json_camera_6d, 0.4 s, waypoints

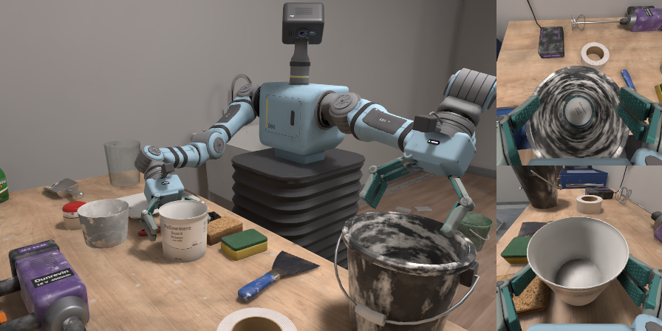R -150 144 862, 47 68 -55, -83 14 -54, 120. L 236 79 576, -51 85 -11, -58 -25 77, 120. Camera 435, 1 -96 -28
{"right": {"position": [-0.150, 0.144, 0.862], "rotation": [0.289, -0.716, -0.636, -0.831, 0.141, -0.538], "gripper": 0.120}, "left": {"position": [0.236, 0.079, 0.576], "rotation": [-0.632, -0.456, -0.626, -0.583, -0.253, 0.772], "gripper": 0.120}}

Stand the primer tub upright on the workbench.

{"right": {"position": [-0.180, 0.087, 0.892], "rotation": [0.292, -0.715, -0.635, -0.828, 0.143, -0.543], "gripper": 0.120}, "left": {"position": [0.243, 0.047, 0.573], "rotation": [-0.632, -0.456, -0.626, -0.583, -0.253, 0.772], "gripper": 0.120}}
